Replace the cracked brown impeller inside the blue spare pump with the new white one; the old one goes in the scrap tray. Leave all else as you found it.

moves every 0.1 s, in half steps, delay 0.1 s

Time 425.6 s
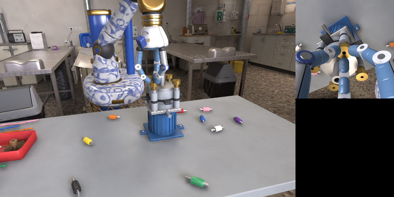C521 R503539388500600500436500576015t500484647i513507646m486507647e491466469

Ri498503500m500500501
R502500500m501500500
R500492500500500500500
R500490500500466500500
R500492500500416500500i501499500m500501500
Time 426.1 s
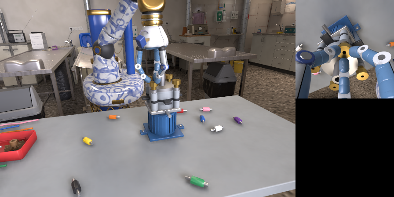C521 R503538388500600500433500574015t500484647i512510646m486507647e490465469

R498498500500390500500i502498500e479488494
R500498500500382500500
R500500500500382500500
R500498500500382500500
R500500500500382500500
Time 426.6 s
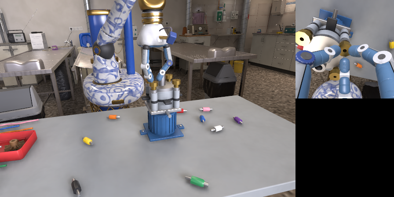C521 R503537388500600500402500479016t500484647i513508646m486508647e484462467

R500500500500382498500
R500500500500382498500
R500498500500382500500
R500500500500382500500e485496493
R500500500500382500500
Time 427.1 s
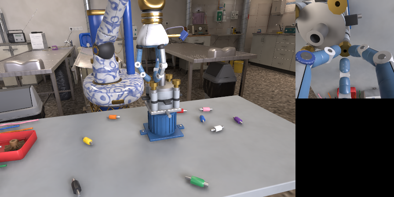C521 R503537388500600499477500403016t500484647i514508646m486508647e477459464

R500500500500382500500
R500498500502382500500
R500500500502382500500
R500500500500380500500
R498498500500384500500
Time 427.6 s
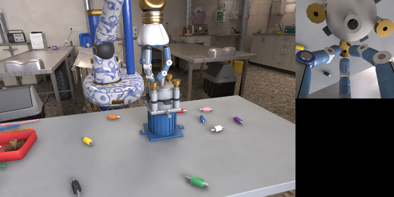C521 R503537388500600500578500437016t500484647i514508646m486508647e472458462

R500498500500382500500
R500500500500382500500e489498496
R500500500500384500500
R500500500500382500500
R498500500500384500500
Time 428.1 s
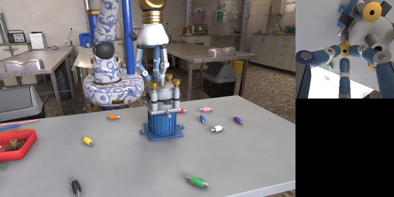C521 R503537388500600500590500543016t500484647i514508646m486508647e468458460

R500508502500416500500
R500518502
R500516500500530500500
R498510500502584500500
R498510500502612500500t500501500
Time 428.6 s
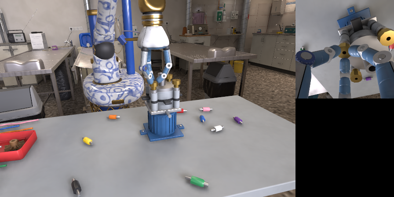C521 R503539388501600499568500574015t500484647i514508646m487508646e466458459

R500510500502620500500
R498510502502620500500e525504509
R498510502502622502500
R500510502502622502500i499499500m498499501
R500510502500622500500m498498501
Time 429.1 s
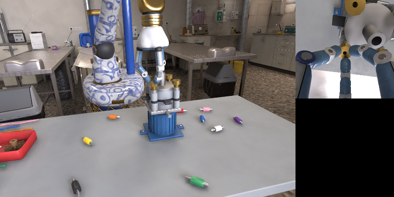C521 R503539388500600499593500464015t500485647i514508646m488509646e472458462

R500510502500622500500
R500510502502620500500m497498502
R500510500502620500500t500499500
R500510500502622500500i499498500m497497502
R500510502502622500500e529510508
